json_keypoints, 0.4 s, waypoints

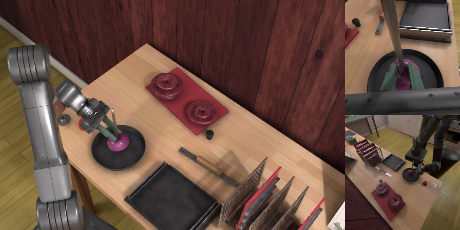R 422 102 98, 11 -77 -62, -99 -14 -1, 22. Base. Camera -244 -587 1420, 51 34 -79, 56 -83 0
{"arm": {"points": [408.5, 194.9, 172.3, 442.6, 104.7, 97.8, 401.3, 99.1, 97.4]}, "base": [0.0, 0.0, 0.000]}

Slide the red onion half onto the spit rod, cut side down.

{"arm": {"points": [409.4, 189.9, 163.2, 442.9, 101.4, 86.4, 401.5, 95.8, 86.2]}, "base": [0.0, -0.1, 0.000]}
